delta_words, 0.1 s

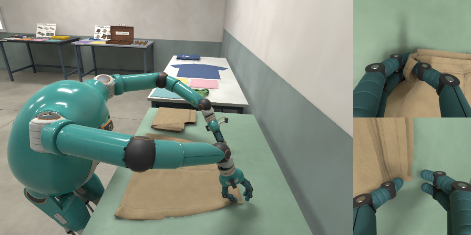R 267 648 620, 45 89 2, 89 -45 1, 27, tips 0 -23 145, 12 21 147, -12 22 146. L 264 640 965, 45 82 -36, -10 -35 -93, 0, tips 0 5 145, 12 -6 147, -12 -5 147. Base. Camera 1479, 1 45 89, 100 -3 0

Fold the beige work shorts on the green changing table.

R right 9 up 5 near 7 tipright 3 open 27t500486500i500515500m500514500 L right 0t500471480i500524486m500524486 B500500500
